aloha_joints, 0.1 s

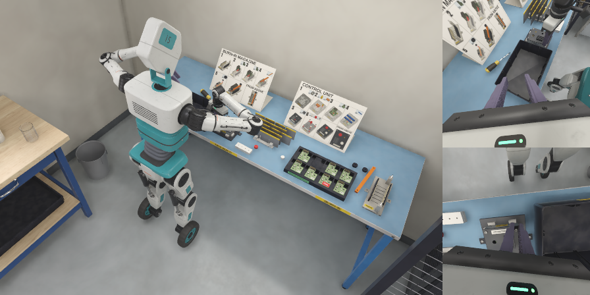R joints 68 45 -76 125 -104 97 -90, 352 -163 58, 0 -1 -100, 22 97 0, 12. L joints 67 70 -41 139 -82 79 13, 366 159 251, 33 -47 -82, -82 -57 0, 48. Torso joints 404. Base. Camera -896 -994 1505, 57 36 -74, 57 -82 4
[1.177, 1.224, -0.718, 2.422, -1.424, 1.384, 0.227, 0.37, 1.184, 0.794, -1.331, 2.188, -1.820, 1.695, -1.568, 0.09, 0.404, 0.000, 0.000, 0.000]

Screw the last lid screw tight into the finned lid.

[1.177, 1.224, -0.718, 2.422, -1.424, 1.384, 0.227, 0.37, 1.209, 0.816, -1.360, 2.196, -1.810, 1.668, -2.049, 0.09, 0.404, 0.000, 0.000, 0.000]
